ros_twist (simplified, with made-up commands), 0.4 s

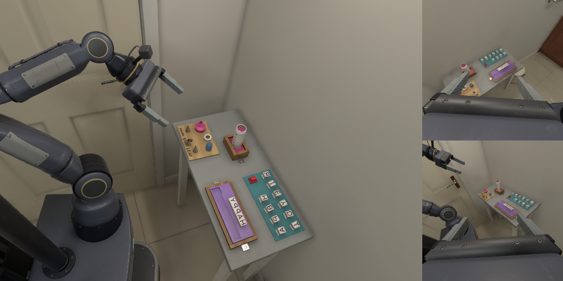R 343 -179 395, 21 86 -46, 94 -31 -14, 110. L 301 290 408, 75 -19 -63, -33 -94 -11, 110. Base. Camera 307 -240 944, 14 60 -79, 99 -8 11

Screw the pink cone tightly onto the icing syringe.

right_twist: {linear: {x: 0.000, y: 0.000, z: 0.000}, angular: {x: 0.00, y: 0.00, z: 0.00}}
right_gripper: {position: 0.110}
left_twist: {linear: {x: 0.048, y: 0.100, z: -0.101}, angular: {x: 0.10, y: 0.31, z: -0.02}}
left_gripper: {position: 0.102}
cmd_vel: {linear: {x: 0.000, y: 0.000}, angular: {z: 0.000}}
